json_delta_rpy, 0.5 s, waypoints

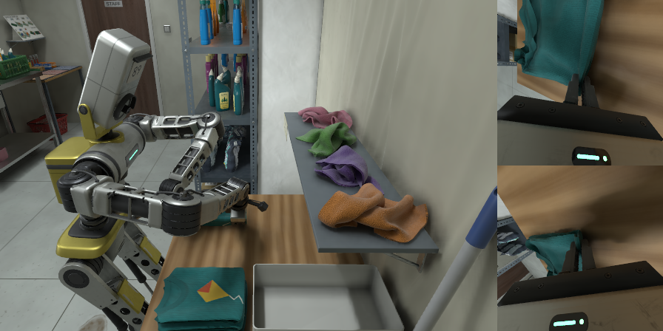R 443 26 857, 0 46 -89, -1 -89 -46, 8. L 293 21 859, 25 45 -86, 0 -89 -46, 8. Base. Camera 497 -945 1559, -2 89 -45, 100 2 -1

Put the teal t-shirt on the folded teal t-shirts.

{"right": {"position": {"x": -0.3, "y": 5.5, "z": 196.7}, "rotation": {"roll": -24.1, "pitch": 0.1, "yaw": -7.7}, "grip": 0.06}, "left": {"position": {"x": -0.6, "y": 26.0, "z": 192.2}, "rotation": {"roll": -24.2, "pitch": 0.3, "yaw": -7.6}, "grip": 0.04}, "base": {"forward": -0.1, "left": 0.0, "turn_left": 0.0}}
